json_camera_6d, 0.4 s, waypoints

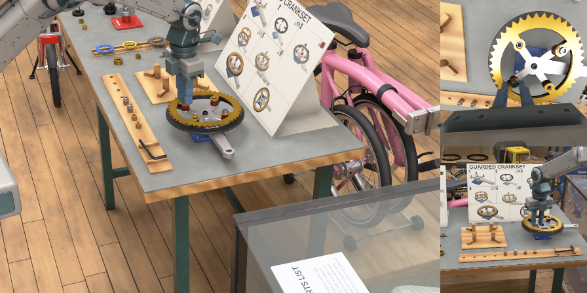R -88 -124 1839, -1 84 54, 54 46 -70, 22. Base. Camera 985, 1 -84 -54
{"arm": {"position": [-0.088, -0.124, 1.839], "rotation": [0.840, -0.285, 0.462, 0.542, 0.462, -0.702], "gripper": 0.022}, "base": [0.000, 0.000, 0.000]}

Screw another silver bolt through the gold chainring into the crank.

{"arm": {"position": [-0.087, -0.124, 1.838], "rotation": [0.844, -0.281, 0.456, 0.536, 0.464, -0.705], "gripper": 0.000}, "base": [0.000, 0.000, 0.000]}
